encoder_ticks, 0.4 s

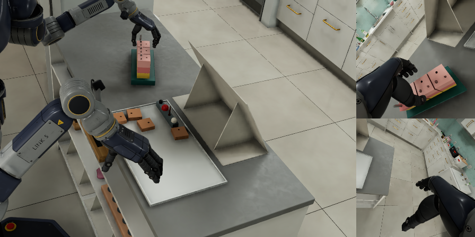R joints 71 90 -47 96 79 -98 20, 468 -362 362, 0 0 -100, 100 0 0, 96, tips 15 -12 123, 21 106 124, 4 106 125, -13 107 122, -28 104 102. L joints 84 62 -53 72 64 -77 -24, 456 587 144, 0 0 -100, -100 -7 0, 66, tips 15 -7 124, 21 -87 126, 4 -87 125, -13 -88 122, -27 -89 109. Torso joints 612. Base. Camera 505 -1142 1151, 6 78 -63, 100 0 9
2856,3071,1509,3144,2952,930,2277,96,15,-12,123,21,106,124,4,106,125,-13,107,122,-28,104,102,2999,2756,1447,2862,2780,1169,1773,66,15,-7,124,21,-87,126,4,-87,125,-13,-88,122,-27,-89,109,612,0,0,2048

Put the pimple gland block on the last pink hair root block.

2856,3070,1509,3144,2952,931,2277,96,15,-12,123,21,106,124,4,106,125,-13,107,122,-28,104,102,3002,2679,1378,3105,2655,1137,2029,66,15,-7,124,21,-87,126,4,-87,126,-13,-87,122,-27,-89,109,613,0,0,2048
